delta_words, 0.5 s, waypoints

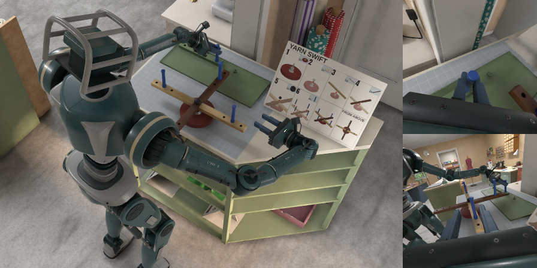R 233 1407 1075, -75 8 66, 66 0 75, 38. L 87 1511 1552, 77 61 18, 23 0 -97, 14. Base. Camera 1598, 1 81 58, 100 -1 0

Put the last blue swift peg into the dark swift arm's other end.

R right 0 L left 6 up 66 near 13 cw 1 close 3 B500500500
